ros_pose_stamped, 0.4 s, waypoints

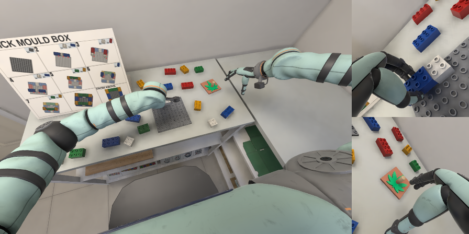R 453 -401 107, 0 0 -100, 96 29 0, 81, tips 13 -10 103, 20 89 104, 6 89 105. L 502 -48 30, 2 -3 -100, -100 -5 -1, 26, tips 12 -22 104, 19 -60 105, 4 -60 105. Base. Head -15 53. Camera 139 -22 529, 46 -16 -87, -26 -96 4
right_pose: {position: {x: 0.4535, y: -0.4009, z: 0.1066}, orientation: {x: 0.594, y: 0.804, z: 0.000, w: 0.001}}
right_gripper: {position: 0.0806}
right_thumb: {thumb_x: 0.0127, thumb_y: -0.0104, thumb_z: 0.1033}
right_index: {index_x: 0.0198, index_y: 0.0889, index_z: 0.1043}
right_middle: {middle_x: 0.0055, middle_y: 0.0894, middle_z: 0.1053}
left_pose: {position: {x: 0.5020, y: -0.0483, z: 0.0301}, orientation: {x: 0.725, y: -0.689, z: 0.017, w: 0.006}}
left_gripper: {position: 0.0256}
left_thumb: {thumb_x: 0.0120, thumb_y: -0.0221, thumb_z: 0.1039}
left_index: {index_x: 0.0194, index_y: -0.0601, index_z: 0.1051}
left_middle: {middle_x: 0.0045, middle_y: -0.0604, middle_z: 0.1047}
base: {forward: 0.0000, left: 0.0000, turn_left: 0.000}
head: {pan: -0.270, tilt: 0.919}

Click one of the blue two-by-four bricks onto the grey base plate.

right_pose: {position: {x: 0.4531, y: -0.4009, z: 0.1068}, orientation: {x: 0.594, y: 0.804, z: 0.000, w: 0.001}}
right_thumb: {thumb_x: 0.0126, thumb_y: -0.0102, thumb_z: 0.1033}
left_pose: {position: {x: 0.5017, y: -0.0479, z: 0.0216}, orientation: {x: 0.725, y: -0.689, z: 0.017, w: 0.006}}
left_gripper: {position: 0.0110}
left_thumb: {thumb_x: 0.0156, thumb_y: -0.0501, thumb_z: 0.0925}
left_index: {index_x: 0.0186, index_y: -0.0457, index_z: 0.1014}
left_middle: {middle_x: 0.0043, middle_y: -0.0464, middle_z: 0.0997}
